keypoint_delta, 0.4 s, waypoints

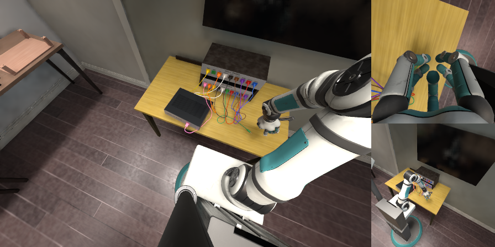R 494 707 285, 39 92 -8, -81 29 -52, 23, tips 0 -22 147, 21 -7 147, 9 13 146, 12 -17 93, -16 -5 147. Base. Camera 1637, 0 91 42, 100 0 0

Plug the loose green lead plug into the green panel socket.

R445546582523474428507485450t500500500i500501500m500500500r500500501l500500500
